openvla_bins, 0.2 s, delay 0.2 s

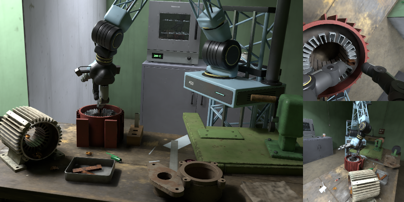R -206 -6 1243, -21 77 60, -38 -63 68, 26, tips 0 -25 175, 30 122 159, 0 24 178, -30 124 157. Camera 505, 5 -96 -28

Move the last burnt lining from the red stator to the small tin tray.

128 133 131 133 135 132 44 128 128 128 128 128 128 128 128 128 128 128 128
